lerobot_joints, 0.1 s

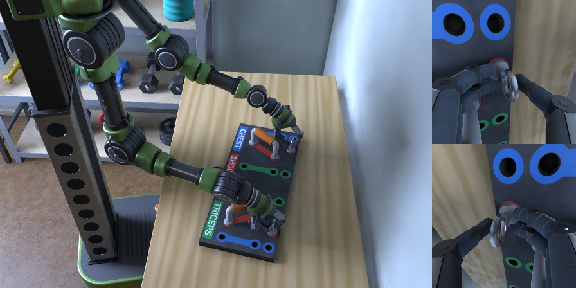R joints 31 -2 89 -159 28 -19, 539 -450 861, 37 -7 -93, -85 38 -36, 22, tips 0 -21 145, 12 19 147, -12 19 146. L joints -25 31 43 28 -14 152, 698 -97 860, 29 -23 -93, 80 -47 37, 22, tips 0 20 145, 12 -19 147, -12 -18 146. Torso joints 730. Base. Camera 244 -1266 2122, 10 69 -72, 99 -15 -1
{"right_j1.pos": 30.7, "right_j2.pos": -1.9, "right_j3.pos": 89.4, "right_j4.pos": -159.0, "right_j5.pos": 28.0, "right_j6.pos": -18.7, "right_grip.pos": 18, "right_thumb_x.pos": 0.0, "right_thumb_y.pos": -20.6, "right_thumb_z.pos": 145.2, "right_index_x.pos": 11.5, "right_index_y.pos": 19.4, "right_index_z.pos": 146.9, "right_middle_x.pos": -11.5, "right_middle_y.pos": 18.5, "right_middle_z.pos": 146.3, "left_j1.pos": -25.2, "left_j2.pos": 31.0, "left_j3.pos": 43.5, "left_j4.pos": 27.8, "left_j5.pos": -14.5, "left_j6.pos": 152.4, "left_grip.pos": 17, "left_thumb_x.pos": 0.0, "left_thumb_y.pos": 20.4, "left_thumb_z.pos": 145.4, "left_index_x.pos": 11.5, "left_index_y.pos": -19.0, "left_index_z.pos": 146.7, "left_middle_x.pos": -11.5, "left_middle_y.pos": -18.2, "left_middle_z.pos": 146.2, "t1.pos": 730.4, "forward.pos": 0.0, "left.pos": 0.0, "turn_left.pos": 0.0}

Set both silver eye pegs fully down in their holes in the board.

{"right_j1.pos": 30.7, "right_j2.pos": -2.3, "right_j3.pos": 93.4, "right_j4.pos": -161.0, "right_j5.pos": 31.3, "right_j6.pos": -16.4, "right_grip.pos": 18, "right_thumb_x.pos": 0.0, "right_thumb_y.pos": -21.2, "right_thumb_z.pos": 145.2, "right_index_x.pos": 11.5, "right_index_y.pos": 19.5, "right_index_z.pos": 146.9, "right_middle_x.pos": -11.5, "right_middle_y.pos": 18.6, "right_middle_z.pos": 146.4, "left_j1.pos": -25.2, "left_j2.pos": 28.9, "left_j3.pos": 50.9, "left_j4.pos": 20.6, "left_j5.pos": -19.3, "left_j6.pos": 159.9, "left_grip.pos": 17, "left_thumb_x.pos": 0.0, "left_thumb_y.pos": 20.3, "left_thumb_z.pos": 145.5, "left_index_x.pos": 11.5, "left_index_y.pos": -19.1, "left_index_z.pos": 146.7, "left_middle_x.pos": -11.5, "left_middle_y.pos": -18.2, "left_middle_z.pos": 146.2, "t1.pos": 730.4, "forward.pos": 0.0, "left.pos": 0.1, "turn_left.pos": 0.0}
